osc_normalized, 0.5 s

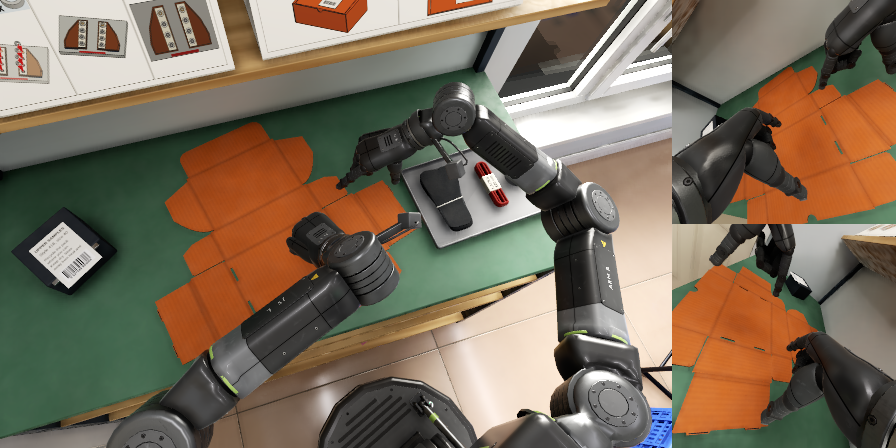R 570 -242 938, 5 13 -99, 43 89 14, 72, tips 15 -12 123, 15 105 124, 6 43 75, -10 40 66, -21 39 60. L 498 -76 977, 0 0 -100, -100 0 0, 72, tips 15 12 123, 15 -105 124, 6 -44 75, -10 -40 66, -21 -39 60. Base. Camera 308 65 1652, 29 -26 -92, -61 -79 3

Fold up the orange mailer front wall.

[0.016, 0.044, -0.005, -0.007, 0.005, 0.037, -0.49, 0.000, 0.000, 0.000, 0.000, 0.000, 0.000, 0.000, 0.000, 0.000, 0.000, 0.000, 0.000, 0.000, 0.000, 0.000, 0.000, 0.000, 0.000, 0.000, 0.000, 0.000, -0.50, 0.000, 0.000, 0.000, 0.000, 0.000, 0.000, 0.000, 0.000, 0.000, 0.000, 0.000, 0.000, 0.000, 0.000, 0.000, 0.000, 0.000, 0.000]
